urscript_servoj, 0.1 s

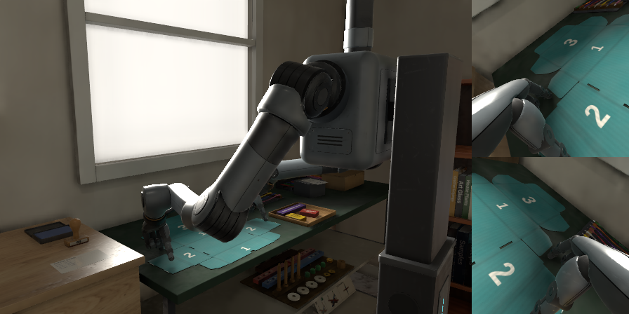R joints 12 43 -32 91 45 -49 16, 553 -258 820, -16 14 -98, 96 25 -12, 67, tips 17 -13 122, 28 97 125, 6 44 75, -13 40 67. L joints 15 30 -31 88 36 -56 14, 566 179 821, -18 -11 -98, -94 32 13, 71, tips 17 13 122, 29 -106 124, 6 -43 75, -13 -40 67. Torso joints 767. Base. Camera -291 869 1296, 63 -76 -16, -77 -63 0
servoj([0.2074, 0.7519, -0.5510, 1.5945, 0.7861, -0.8546, 0.2808]) # right
rq_move(78) # right
set_thumb([0.017, -0.013, 0.122]) # right
set_index([0.028, 0.097, 0.125]) # right
set_middle([0.006, 0.044, 0.075]) # right
set_ring([-0.013, 0.040, 0.067]) # right
servoj([0.2680, 0.5320, -0.5417, 1.5438, 0.6298, -0.9772, 0.2522]) # left
rq_move(67) # left
set_thumb([0.017, 0.013, 0.122]) # left
set_index([0.029, -0.106, 0.124]) # left
set_middle([0.006, -0.043, 0.075]) # left
set_ring([-0.013, -0.040, 0.067]) # left
set_torso([0.767])
set_base([0.000, 0.000, 0.0000])

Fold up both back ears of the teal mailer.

servoj([0.2118, 0.7461, -0.5546, 1.5893, 0.7792, -0.8569, 0.2858]) # right
rq_move(82) # right
set_index([0.028, 0.093, 0.126]) # right
set_middle([0.006, 0.043, 0.075]) # right
servoj([0.2710, 0.5282, -0.5441, 1.5401, 0.6256, -0.9776, 0.2554]) # left
rq_move(68) # left
set_base([0.000, 0.000, 0.0001])
